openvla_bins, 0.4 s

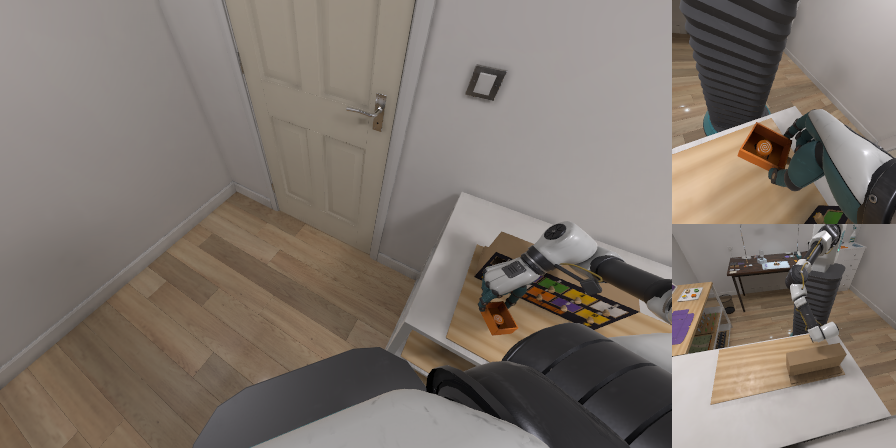R 402 211 670, 2 80 60, -100 7 -5, 30, tips 15 15 124, 15 76 125, 7 44 64, -10 41 57, -22 41 52. Base. Camera 745, 0 -62 -78

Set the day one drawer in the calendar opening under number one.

129 131 107 124 62 44 40 128 128 128 128 128 128 128 129 128 128 129 127 128 128 128 128 128 128
